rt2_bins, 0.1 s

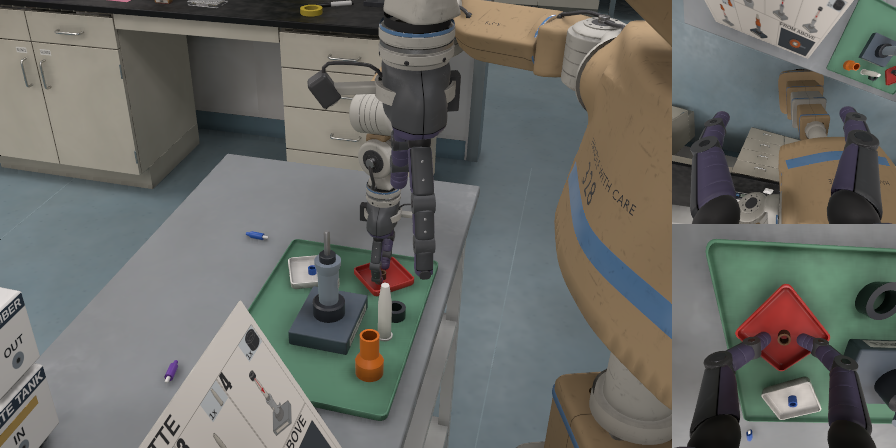R 323 -375 26, 0 0 -100, 36 93 1, 30, tips 0 -24 146, 0 23 147. L 369 176 481, 0 0 -100, 0 -100 0, 126, tips 0 75 146, 0 -74 147. Base. Camera 471 767 848, -5 -85 -53, -100 7 -2

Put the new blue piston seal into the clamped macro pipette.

0 130 128 135 128 128 128 193 128 128 128 128 128 128 128 128 128 128 128 128 0 128 128 128 128 128 128 128 128 128
